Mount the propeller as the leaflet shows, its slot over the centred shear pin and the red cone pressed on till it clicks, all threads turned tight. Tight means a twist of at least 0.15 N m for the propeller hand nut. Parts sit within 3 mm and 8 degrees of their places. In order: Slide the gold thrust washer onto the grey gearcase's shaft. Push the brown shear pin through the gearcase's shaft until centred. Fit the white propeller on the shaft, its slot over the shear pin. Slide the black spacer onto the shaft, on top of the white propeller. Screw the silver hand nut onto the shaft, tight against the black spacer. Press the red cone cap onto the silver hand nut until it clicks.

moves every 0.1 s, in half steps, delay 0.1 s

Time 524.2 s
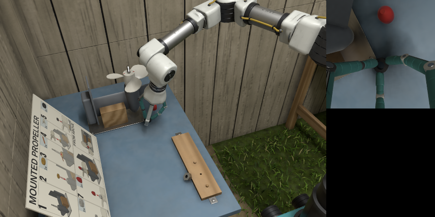C542 R477700455475595521572532439018t500487698i516507699m485507699e556606499

R575390503
R562378510
R547370515500500497500
R523366519497498494500
R502364524494496492500
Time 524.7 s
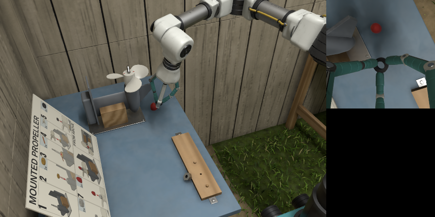C542 R489675457476595520573532439018t500487698i516507699m485507699e568603508

R479366527491490486500t500510496i482493494m516492494
R458370532488482483500
R437378533488474480500e466460472
R421390538486468480500e450454460
R407406541487466482500e441448449
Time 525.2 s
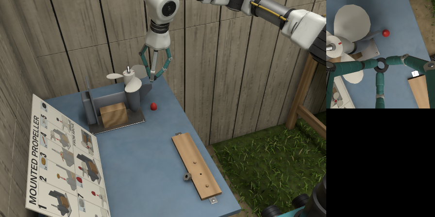C542 R483652462484598511581520445018t500488698i516507699m485507699e566599506

R397424545488468486500
R399444544493474490500
R414466539494482494500
R438484529497488497500
hold
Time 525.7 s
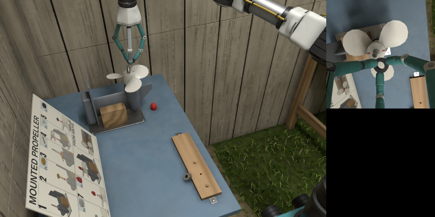C542 R462639471493600501592507461018t500488698i516507699m485507699e552589492

R487496507
hold
hold
hold
R504500499503500506500
R507502498504500510500
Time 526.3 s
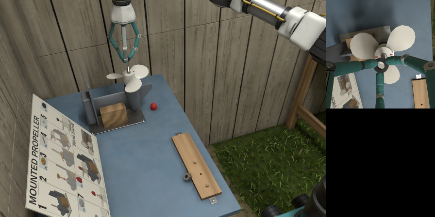C542 R460639472493600501592507462018t500488698i516507699m485507699e551589491

R510504496509500517500
R513506496512500522500
R513508496515500525500
R513510496513500527500
R510510496510500521500
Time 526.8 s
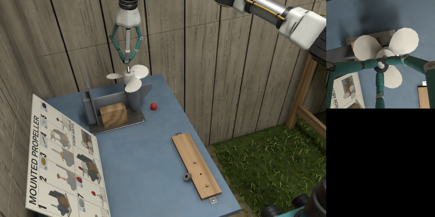C542 R461641472480598508591522464018t500488698i516507699m485507699e558592498

R508512494507500515500
R506518497
R504526499
R503532500
R504532499
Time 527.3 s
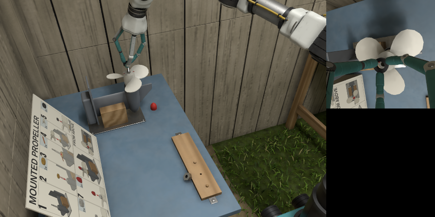C542 R461644472471595512588531465018t500488698i516507699m485507699e560594501

R506528497
R506522497
R504518499
R504516499t500507498i487495496m512493496
R504512499t500502499i495498499m504498499
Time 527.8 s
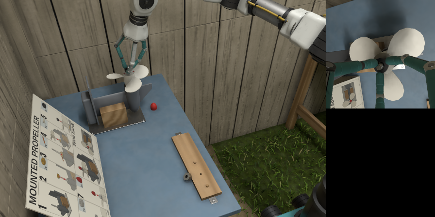C542 R461651472471595512588531465018t500488698i516507699m485507699e561596502

Rt500499500i501500500m499500500
Rt500499500i501501500m499501500
Rt500498500i501501500m499501500
Rt500497500i502502500m498502500
Rt500493500i505504500m495504500
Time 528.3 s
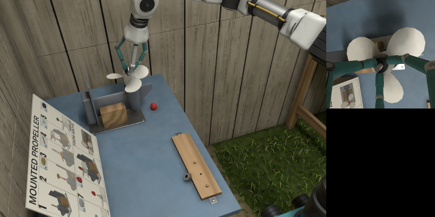C542 R461652472471595512588531464022t500485698i517508699m483508699e561597503

Rt500492501i507505500m494505500
Rt500493501i506506500m494506500
Rt500496501i502503500
R501496499i499500500m500501500
Ri498498500m502499500
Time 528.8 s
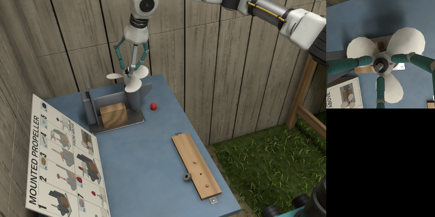C542 R461652472471595512588531464040t500476699i524514699m476514699e561597503

hold
Rt500499500
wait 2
R503476497
R504458496m499500500
R508446489497496500500t500504499i495497499m505497499
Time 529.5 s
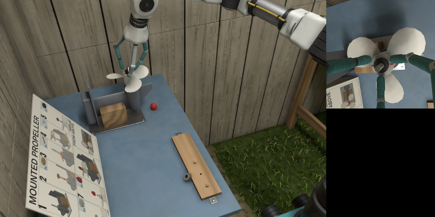C542 R461652472472595512588531464038t500474699i522512699m478513699e561597502

R514450477493492496500t500501500i499500500m501499500
R523464453489486492500t500504499i495497499m505497499
R534482425483478489500t500498501i502501501m498501501
R544502403479470485500e494498494
R549518392476462482500i503502501
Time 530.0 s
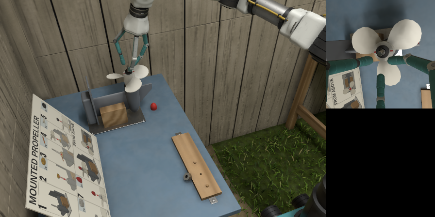C542 R464644465474596505591526469030t500477699i519510699m481511699e560595501

R551532388474454478500
R551542388476446476500
R547550392478440473500
R542552399481436473500
R538552403484434473500
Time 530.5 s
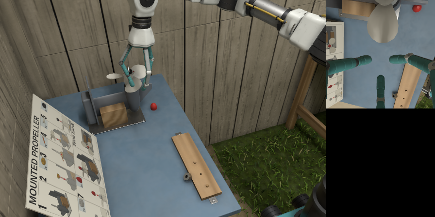C542 R476652440494598482600506502036t500475700i521512700m479512699e555596497

R537554408485434475500
R534556410488434475500
R534558410491434475500e432512426
R533562409495434473500
R534566408497434472500
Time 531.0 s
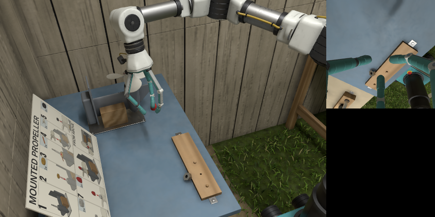C542 R485664421522595478588490547036t500475700i521512700m479512699e542599484

R535572403500434472500
R537576399501436470500
R540582396505440469500
R541584395508446469500
R542586393509454470500
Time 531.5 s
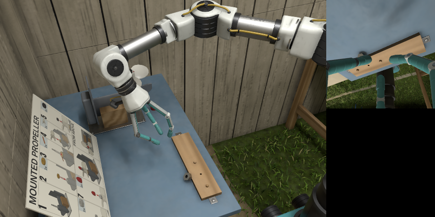C542 R494679402549587495554474580036t500475700i521512700m479512699e528606458

R541582395511460472500
R538572406511468474500
R533556423510476481500
R522534452505486489500
R514514477
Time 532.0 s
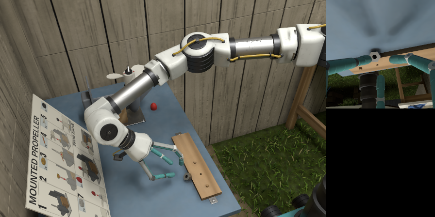C542 R502693385563576515527460588036t500475700i521512700m479512699e523618430

hold
hold
hold
hold
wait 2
R503498500
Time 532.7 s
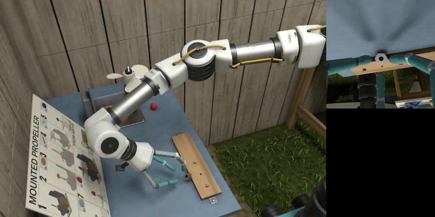C542 R503694383564575516525460588036t500475700i521512700m479512699e523618429

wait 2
R517512503499496499500t500503499i497498499m503498499
R530526507496492499500t500511497i487493496m513492496
R541538509t500504499i496498499m504497499
R541538509t500509498i489494497m511494497
R534532508t500500502i501501503m499501503
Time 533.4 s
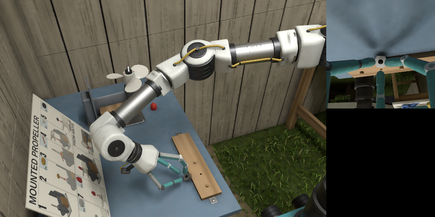C542 R507700385564575517522461589017t500483698i512507697m488507697e523620433

R527524504t500500502i500500502m500500502
R517514503t500501502i500500502m500500502
Rt500504500
Rt500505500
Rt500505500i499500502m501499502
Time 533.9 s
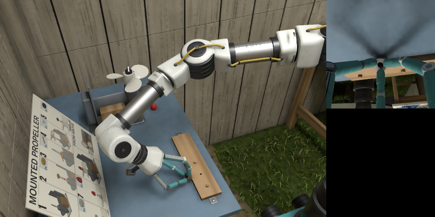C542 R509701385563575517522461590011t500488700i510506698m490506698e523621435

Rt500505500
Rt500500499
Rt500499499i498499501m498501501
hold
R510508501i500500502
R504498499t500506498i494497499m506498499
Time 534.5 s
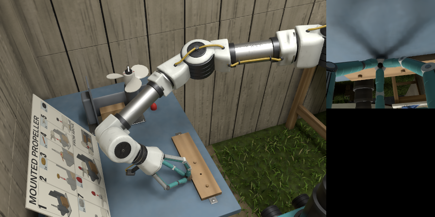C542 R509702385563575517522461589010t500487699i510506698m490504698e523621435

R500494497t500507498i494496498m507498499
R497492497
R496488499t500500499i499499500m501500500
R497490497t500493501i506503501m494503501
Rt500486502i512507502m487508502
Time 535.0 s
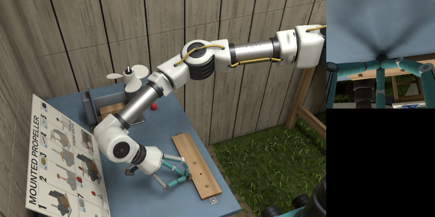C542 R508701385564575517522461589004t500491697i507504698m493504698e523621434

R501496499t500486502i514508502m486508502
R501496499t500491501
hold
Ri501501500
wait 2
R500502500494492489500t500501500i499500500m501500500
